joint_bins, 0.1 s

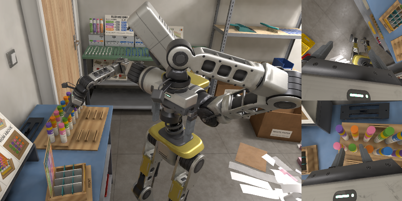R joints 120 119 -129 131 47 -64 46, 335 -474 173, 53 -23 -82, -40 -91 0, 44. L joints -15 132 51 105 -42 103 -135, 320 246 493, 0 0 -100, 0 -100 0, 110. Torso joints 471. Base. Camera 719 570 865, -60 -62 -50, -74 67 6

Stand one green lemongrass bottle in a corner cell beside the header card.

124 124 123 125 122 136 135 102 128 128 128 128 128 128 128 255 128 128 128 128
